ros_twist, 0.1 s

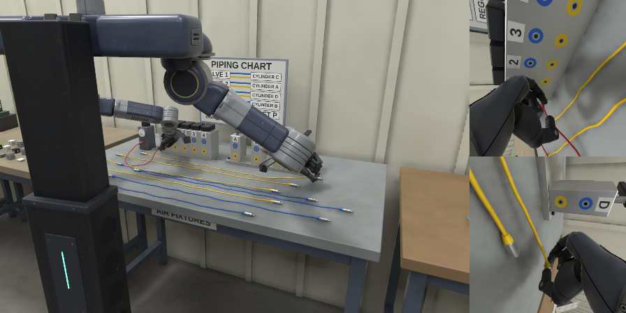R 471 -541 884, -13 -75 -65, 99 -17 0, 2, tips 18 34 106, 18 58 107, 6 44 64, -10 43 56, -22 42 51. L 612 126 902, 9 60 -80, -99 16 1, 12, tips 17 -28 106, 17 -66 108, 6 -43 74, -10 -40 66, -22 -39 59. Base. Camera -701 -522 1366, 92 23 -33, 24 -97 0

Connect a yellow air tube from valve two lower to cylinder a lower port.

right_twist: {linear: {x: -0.016, y: -0.078, z: 0.001}, angular: {x: 0.00, y: 0.00, z: 0.00}}
right_gripper: {position: 0.000}
right_thumb: {thumb_x: 0.000, thumb_y: 0.000, thumb_z: 0.000}
right_index: {index_x: 0.000, index_y: 0.000, index_z: 0.000}
right_middle: {middle_x: 0.000, middle_y: 0.000, middle_z: 0.000}
right_ring: {ring_x: 0.000, ring_y: 0.000, ring_z: 0.000}
right_little: {little_x: 0.000, little_y: 0.000, little_z: 0.000}
left_twist: {linear: {x: 0.000, y: 0.000, z: 0.000}, angular: {x: 0.00, y: 0.00, z: 0.00}}
left_gripper: {position: 0.012}
left_thumb: {thumb_x: 0.000, thumb_y: 0.000, thumb_z: 0.000}
left_index: {index_x: 0.000, index_y: 0.000, index_z: 0.000}
left_middle: {middle_x: 0.000, middle_y: 0.000, middle_z: 0.000}
left_ring: {ring_x: 0.000, ring_y: 0.000, ring_z: 0.000}
left_little: {little_x: 0.000, little_y: 0.000, little_z: 0.000}
cmd_vel: {linear: {x: 0.000, y: 0.000}, angular: {z: 0.00}}
